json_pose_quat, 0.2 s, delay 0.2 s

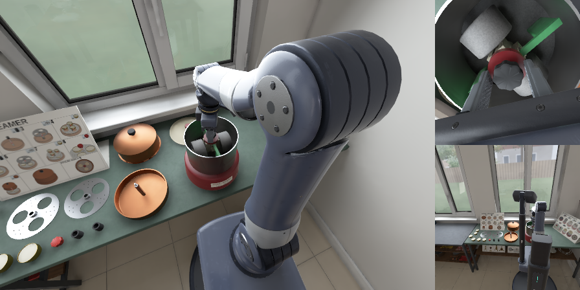R 425 59 239, 0 0 -100, -96 29 0, 48. Base. Camera 13 136 719, 59 -15 -79, -24 -97 0
{"arm": {"position": [0.425, 0.059, 0.239], "rotation": [0.002, -0.598, 0.802, 0.001], "gripper": 0.048}, "base": [0.000, 0.000, 0.000]}

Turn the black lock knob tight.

{"arm": {"position": [0.426, 0.059, 0.239], "rotation": [0.002, -0.599, 0.800, 0.000], "gripper": 0.024}}
